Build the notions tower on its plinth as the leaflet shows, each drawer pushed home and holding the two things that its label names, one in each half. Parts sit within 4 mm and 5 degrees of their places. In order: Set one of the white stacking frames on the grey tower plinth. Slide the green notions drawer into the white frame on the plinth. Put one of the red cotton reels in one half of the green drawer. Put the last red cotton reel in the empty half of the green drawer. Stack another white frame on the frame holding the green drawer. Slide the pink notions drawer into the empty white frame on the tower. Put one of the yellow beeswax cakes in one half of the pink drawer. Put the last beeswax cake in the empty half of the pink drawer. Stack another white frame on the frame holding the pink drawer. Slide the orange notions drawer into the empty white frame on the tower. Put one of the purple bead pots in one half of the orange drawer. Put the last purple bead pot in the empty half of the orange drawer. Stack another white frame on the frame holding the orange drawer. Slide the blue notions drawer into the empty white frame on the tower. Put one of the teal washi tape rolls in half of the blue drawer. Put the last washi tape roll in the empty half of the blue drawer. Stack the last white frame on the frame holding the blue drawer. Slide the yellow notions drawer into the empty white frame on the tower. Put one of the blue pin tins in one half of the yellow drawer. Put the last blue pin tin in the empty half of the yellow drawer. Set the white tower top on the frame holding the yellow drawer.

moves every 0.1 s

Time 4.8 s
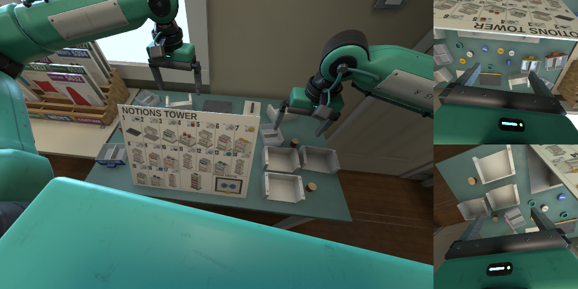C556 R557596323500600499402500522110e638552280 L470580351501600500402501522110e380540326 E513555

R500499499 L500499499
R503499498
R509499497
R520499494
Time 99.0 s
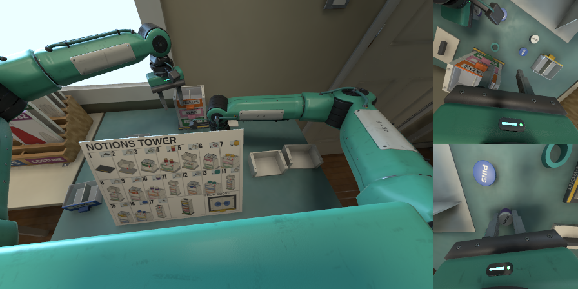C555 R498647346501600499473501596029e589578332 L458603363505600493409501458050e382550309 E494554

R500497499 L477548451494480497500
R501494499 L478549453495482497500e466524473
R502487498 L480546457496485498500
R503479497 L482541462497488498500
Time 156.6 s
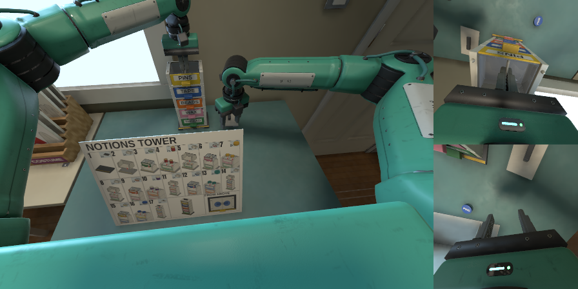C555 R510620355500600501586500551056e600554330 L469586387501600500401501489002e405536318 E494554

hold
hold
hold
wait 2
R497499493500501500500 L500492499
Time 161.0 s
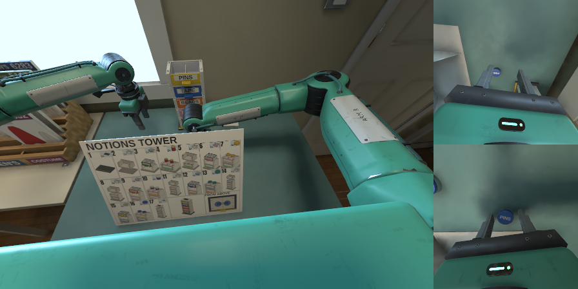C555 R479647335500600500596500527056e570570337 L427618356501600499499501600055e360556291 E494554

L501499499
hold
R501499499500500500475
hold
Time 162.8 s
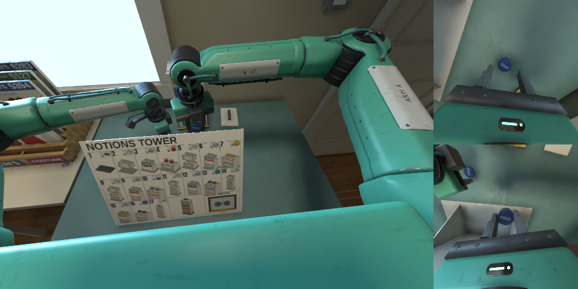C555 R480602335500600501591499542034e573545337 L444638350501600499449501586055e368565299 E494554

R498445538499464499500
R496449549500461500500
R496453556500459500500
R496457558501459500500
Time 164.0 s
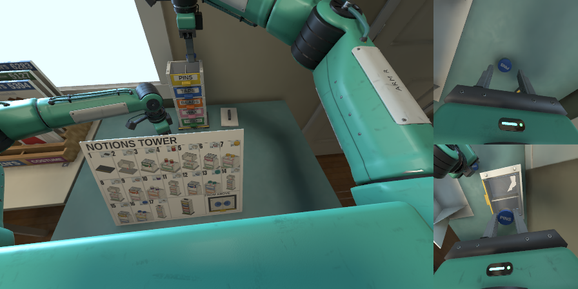C555 R475571386500600500489500599034e552535336 L445638350501600500449501586055e368565298 E494554

hold
R501499499
hold
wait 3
R500502499
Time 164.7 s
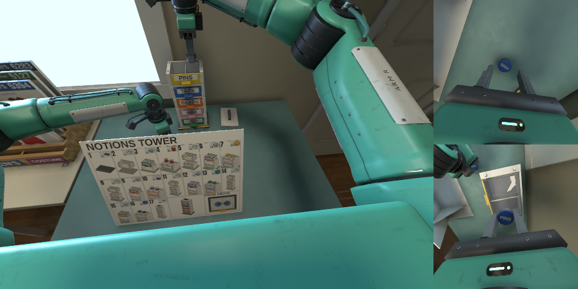C555 R475572386500600500489500599034e552535336 L445638350501600500449501586055e368565298 E494554

R500505500
R500509501
R500513500
R500516499 L502502499
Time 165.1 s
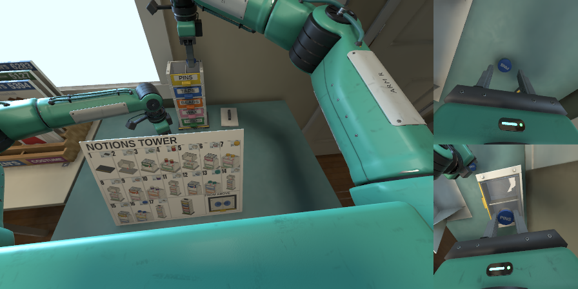C555 R474577386500600500489500599034e552537336 L445638350501600500449501586055e368565298 E494554

R501518499 L502506498
R501519499 L502511498499500500500
R501517499 L501514499
R501513499 L501514499
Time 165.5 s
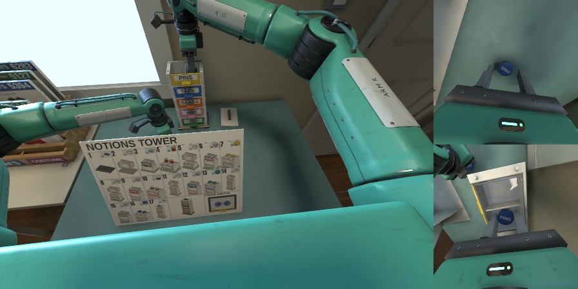C555 R474585387500600500489500599034e553541337 L445644350501600499449502586055e369568299 E494554

R501509499 L501512499
R501505499 L501507499
R501503499 L501504498
R501501498
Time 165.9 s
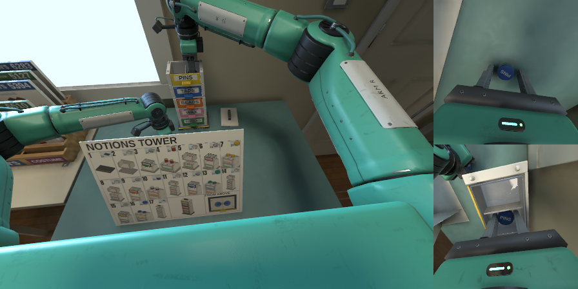C555 R474588387500600500489500599034e553543337 L445647350501600499449502586055e370570299 E494554

hold
hold
hold
R501500499500500500510 L501499500500500500476
R501500499500500500505
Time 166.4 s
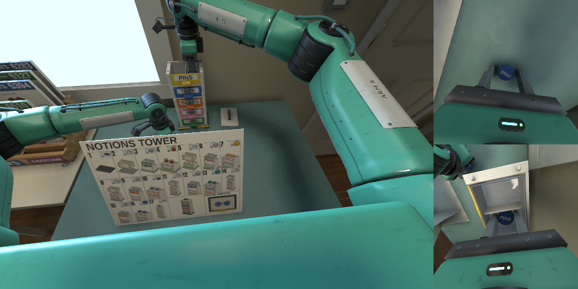C555 R474588386500600500489500599034e553543338 L445647350501600499449502586051e370570299 E494554

hold
hold
hold
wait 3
R501492499 L501493499
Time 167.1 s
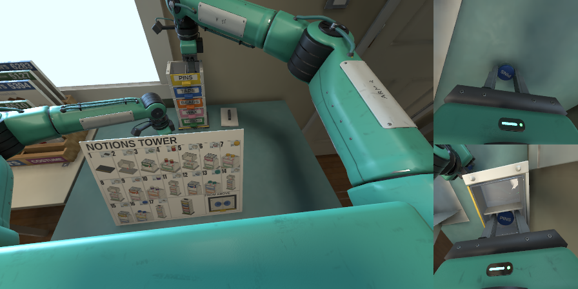C555 R474588386500600500489500599039e553543337 L445647350501600499449502586034e370570299 E494554

R502484499 L501486499
R502469498500498500500 L501471499
R505457499500495500493 L501456499e497480500
R513457500500485500500 L501447499e497473500
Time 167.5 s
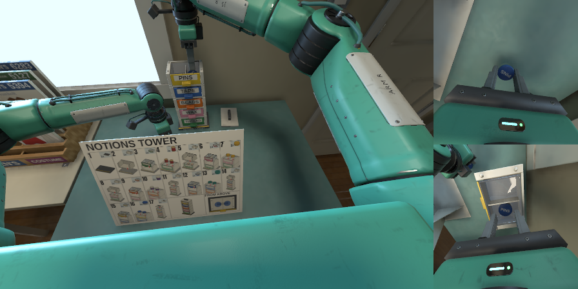C555 R475576387500600500485500599036e552537336 L445635350501600499449502586034e369564298 E494554

R523466502500474500500 L501445499500500500500
R534487505500465500500 L501444500
R543510506500457500500 L501444500
R547531507500453500500 L502444500e501476500
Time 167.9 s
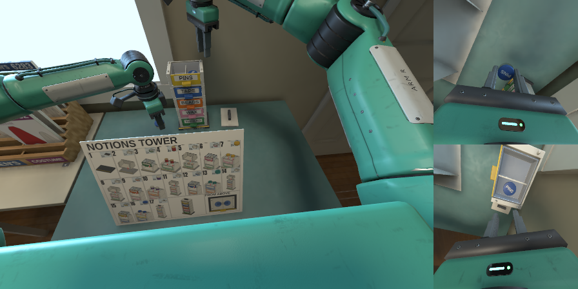C555 R488570389500600500438500579032e563535336 L445611350501600499449501586034e367554298 E494554

R547546507500453500500 L503443501e505473502
R542554506500456499500 L506443507500502500500e509474505
R536557505500460499500 L511445515500506500500e519475512
R527557503500468500500 L518448526500510500500
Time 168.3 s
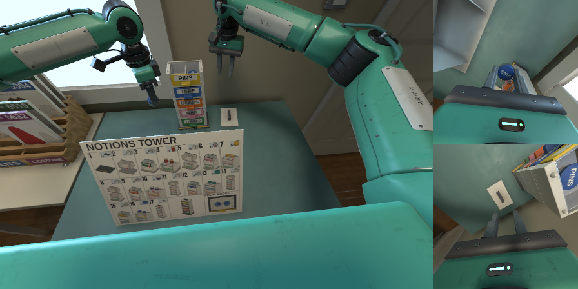C555 R504589392500600500405500530032e580549336 L446589352501600499452501588034e371542300 E494554

R520558502500477500500 L525452536500513500500
R512557502500486500500 L530461543500515500500
R506556500500493500500 L532473546500516500500
R503551500 L529488543501514500500e551493524
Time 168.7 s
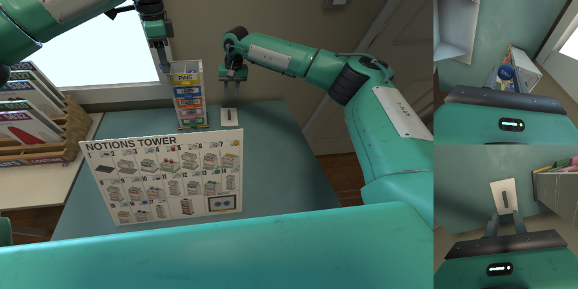C555 R512618393500600499400500498032e586561335 L460569372501600497474503596034e391534311 E494554

R501544499501499500500 L525501537501512500500e544499518
R499533498 L518506527501509500500
R499523499 L512508518501506500500
R499511499 L506506510
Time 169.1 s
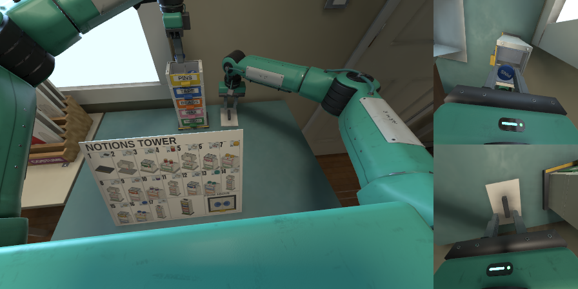C555 R512634393500600500400500497032e585569334 L468570384501600497487503599034e406534317 E494554

R500504499 L502503504501501500500
R500500499
hold
hold
hold
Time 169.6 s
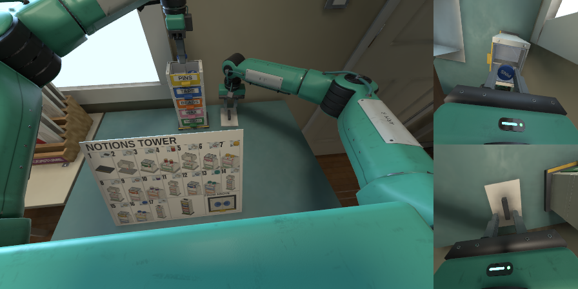C555 R512636393500600500400500498032e585570334 L469571386501600498489502599034e408534318 E494554

hold
hold
R499498499 L498499498
R498498499
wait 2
